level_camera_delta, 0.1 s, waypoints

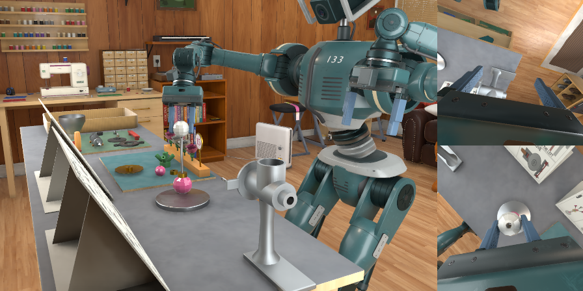R -106 248 1164, -4 92 -39, -100 -1 8, 45. L 319 178 880, -17 98 -10, 51 0 -86, 110. Base. Camera 467, 0 25 97, 100 0 0

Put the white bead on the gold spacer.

R500540500500500500490 L500500500 B500500500
